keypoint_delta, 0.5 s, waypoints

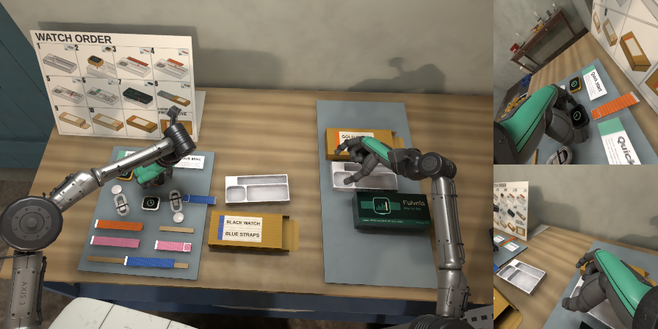R 226 797 419, -62 77 -10, -15 1 99, 47, tips 15 5 124, 15 89 125, 7 43 75, -10 40 66, -22 39 60. L -268 882 435, 1 100 1, 100 -1 10, 36, tips 15 -11 125, 15 -82 125, 6 -44 75, -10 -41 66, -22 -39 60. Base. Camera 907, -2 88 47, 100 2 0

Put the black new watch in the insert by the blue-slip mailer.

R500500500502500481497500519t500487500i500512500m500500500r500500500l500500499 L500501500494501499505501500t500496500i500505500m500500500r500501501l501500500 B500500500
